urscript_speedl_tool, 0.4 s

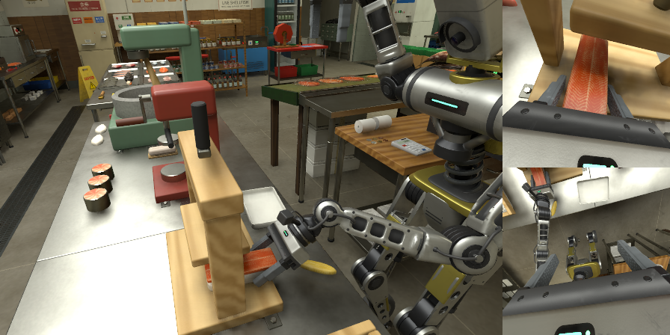R 176 60 767, 0 100 0, -32 0 95, 110. L -10 524 502, -80 55 -22, -26 0 96, 72. Camera 1397, -2 47 88, 100 3 0

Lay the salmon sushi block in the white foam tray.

speedl(in_tool([0.000, 0.000, 0.000, 0.00, 0.00, 0.00]), a=5) # right
rq_move(0) # right
speedl(in_tool([0.036, -0.002, 0.060, 0.00, -0.23, -0.01]), a=5) # left
rq_move(102) # left
